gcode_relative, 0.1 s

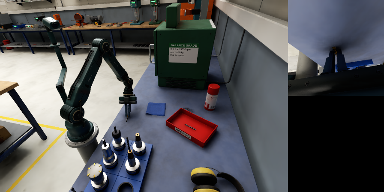R 290 48 16, -36 -53 -76, 82 -57 0, 6. Camera 76 -667 662, 36 74 -57, 87 -48 -7

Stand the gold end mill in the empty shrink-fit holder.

G91 G1 X0.4 Y-0.5 Z6.2 A-0.1 B-0.2 C-0.2 S0.3
